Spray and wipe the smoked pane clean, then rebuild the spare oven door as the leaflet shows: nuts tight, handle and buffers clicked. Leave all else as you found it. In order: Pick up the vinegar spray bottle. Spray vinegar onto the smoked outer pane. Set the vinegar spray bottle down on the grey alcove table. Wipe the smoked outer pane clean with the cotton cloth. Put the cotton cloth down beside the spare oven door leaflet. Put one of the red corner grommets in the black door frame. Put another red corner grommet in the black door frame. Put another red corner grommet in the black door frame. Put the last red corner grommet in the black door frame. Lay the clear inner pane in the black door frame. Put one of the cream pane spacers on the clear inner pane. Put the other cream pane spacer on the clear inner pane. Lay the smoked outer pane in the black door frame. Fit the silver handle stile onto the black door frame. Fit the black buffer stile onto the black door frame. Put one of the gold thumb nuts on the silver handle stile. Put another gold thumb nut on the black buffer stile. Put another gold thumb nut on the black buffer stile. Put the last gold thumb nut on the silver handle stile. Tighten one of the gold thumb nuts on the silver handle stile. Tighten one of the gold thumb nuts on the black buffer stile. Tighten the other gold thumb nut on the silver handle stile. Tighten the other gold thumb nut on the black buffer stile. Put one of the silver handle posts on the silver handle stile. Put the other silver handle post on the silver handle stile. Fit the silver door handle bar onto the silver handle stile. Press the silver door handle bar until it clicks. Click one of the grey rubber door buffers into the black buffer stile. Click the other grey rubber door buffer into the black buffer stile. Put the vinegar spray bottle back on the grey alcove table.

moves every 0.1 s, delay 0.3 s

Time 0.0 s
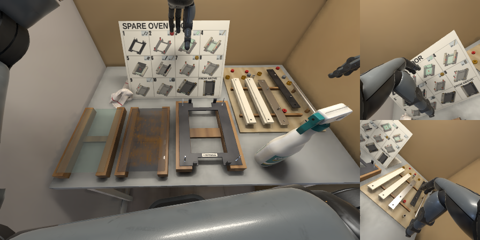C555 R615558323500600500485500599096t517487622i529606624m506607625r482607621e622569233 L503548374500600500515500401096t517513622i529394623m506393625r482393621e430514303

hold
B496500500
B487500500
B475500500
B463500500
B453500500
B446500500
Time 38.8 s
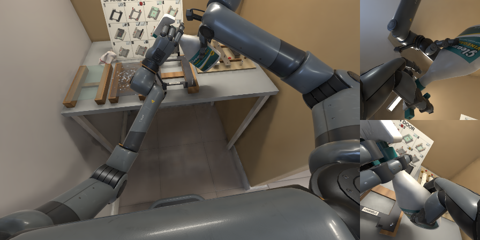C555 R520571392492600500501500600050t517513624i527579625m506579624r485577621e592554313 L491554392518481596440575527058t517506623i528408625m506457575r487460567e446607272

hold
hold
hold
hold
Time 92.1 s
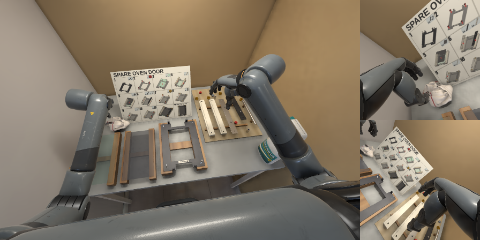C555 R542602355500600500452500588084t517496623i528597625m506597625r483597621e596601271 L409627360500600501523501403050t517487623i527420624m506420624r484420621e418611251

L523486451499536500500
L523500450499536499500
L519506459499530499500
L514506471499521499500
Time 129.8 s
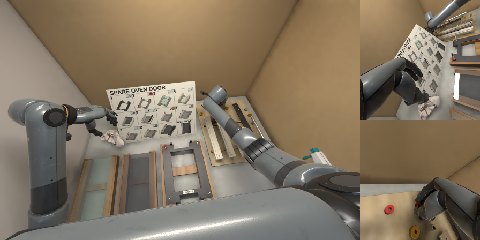C555 R558665400500600500560500580010t516532623i525559625m506559625r487541560e566603293 L426612325501600501441501419045t517484624i526422624m506422624r485422621e417613234

R499449498500499500500e513497500
R494454487500496500500
R487466474499491500500t501507498
R479482459499486500500
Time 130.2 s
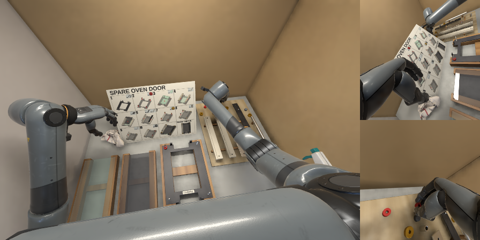C555 R558652400500600500559500580010t516532624i525559625m506559625r487542559e570602292 L425612325501600501441501419045t517484624i526422624m506422624r485422621e416613234

R474494448500483500500
R472500442499481500500
R471500442499481500500e518509457
R470501443499481500500e518505459
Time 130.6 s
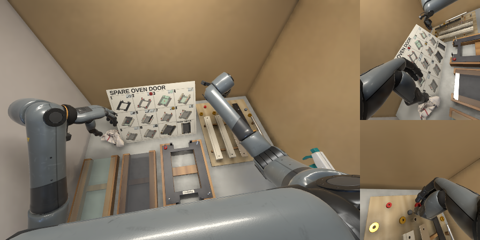C555 R551640386499600501546500589010t516532624i525559625m506559625r487542559e577608279 L425612325501600501441501419045t517484624i526422624m506422624r485422621e416613233

R470501442499481500500e517502460
R471501442499481500500
R472502444499481500500
R474506450499483501500
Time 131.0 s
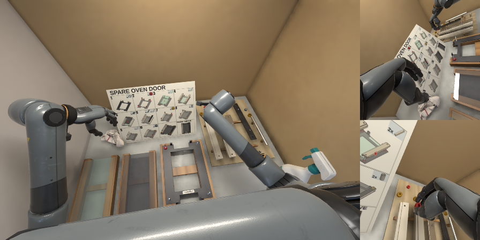C555 R539639361500600501519499598010t516533623i525559625m506559625r487542559e584611261 L425612325501600501441501419045t517484624i526422624m506422624r485422621e416613234

R478510458499487501500
R484512469499491500500
R490512479499494500500
R495508490
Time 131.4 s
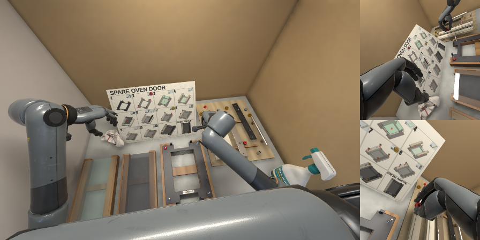C555 R528641339500600501493499600010t516533623i525559625m506559625r487542559e589610246 L425612325501600501441501419045t517484624i526422624m506422624r485422621e417613234

R498503497
R499501500499499501500
R500500500
R500499500500500500500
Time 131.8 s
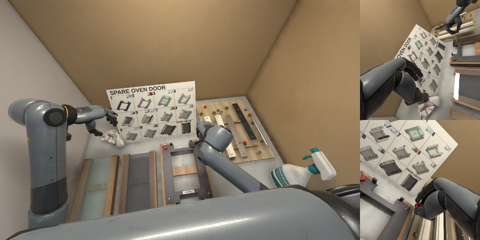C555 R524644331500600500486500599010t516533623i525559625m506559625r487542559e590609243 L426612325501600501441501419045t517484624i526422624m506422624r485422621e417613234

hold
R500500500
hold
R498501500
